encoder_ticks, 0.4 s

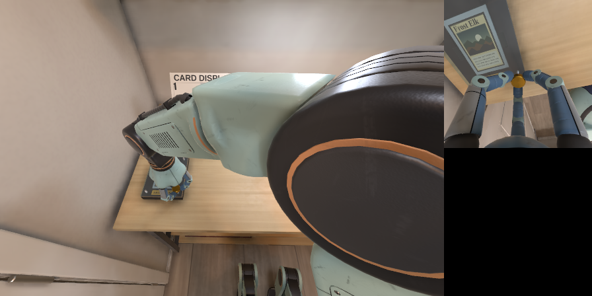R joints -53 20 101 -11 53 -169, 286 380 58, 1 0 -100, -67 -75 0, 20, tips 0 -17 147, 15 9 147, -16 9 146. Torso joints 167. Base. Camera 55 216 571, 62 5 -79, 8 -100 0
1449,2272,3197,1918,2651,124,20,0,-17,147,15,9,147,-16,9,146,167,0,0,2048

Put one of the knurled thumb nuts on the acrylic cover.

1452,2279,3192,1924,2652,115,5,0,-8,142,3,-1,140,-4,3,141,167,0,0,2048
